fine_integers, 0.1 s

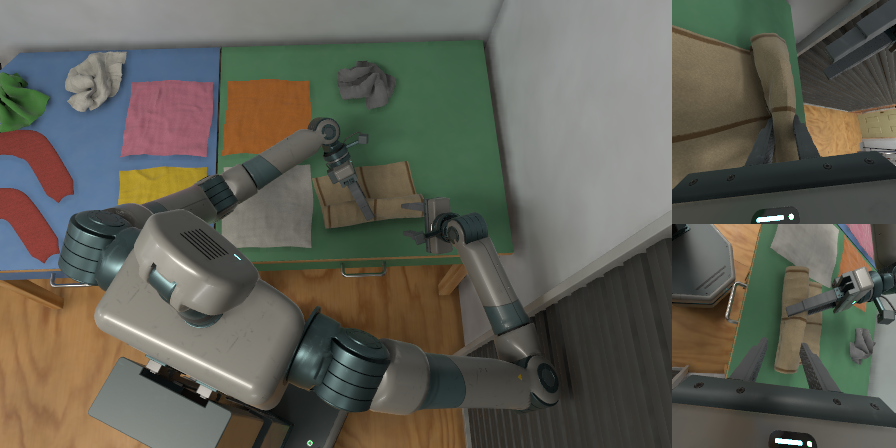R 530 -211 936, 20 52 -83, 76 45 47, 60. L 534 -102 855, -38 -70 -61, -58 -34 74, 30. Base. Camera -28 -256 2357, 31 14 -94, 42 -91 1
52954,-21144,93565,-13476,-26259,-8956,6002,53351,-10166,85451,20305,-9208,-764,2996,0,0,0

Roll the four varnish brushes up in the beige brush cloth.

52947,-21146,93565,-13474,-26257,-8958,6002,53354,-10163,85515,19426,-8381,-1624,2429,15,-8,-2
